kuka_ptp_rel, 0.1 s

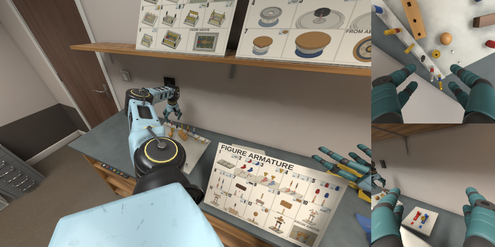R joints 66 3 -58 54 -55 38 -161, 620 175 337, 22 97 -8, 98 -22 0, 112, tips 19 -66 131, 19 66 131, -19 66 131, -19 -66 131. L joints 80 103 -100 56 -85 68 138, 205 793 143, -2 18 -98, -100 -7 0, 59, tips 19 37 131, 19 -38 131, -19 -38 131, -19 38 131. Torso joints 803. Base. Head 72 38. Camera 79 86 656, 24 75 -62, 95 -30 0

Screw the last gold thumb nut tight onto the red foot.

R: PTP_REL {A1 0.31, A2 -0.52, A3 0.54, A4 -1.58, A5 0.28, A6 0.88, A7 -0.88}
L: PTP_REL {A1 0.00, A2 0.07, A3 0.01, A4 0.06, A5 0.00, A6 -0.01, A7 -0.02}
L: GRIP(59.4)
SET_base({forward -4.4, left 3.7, turn_left -0.11})
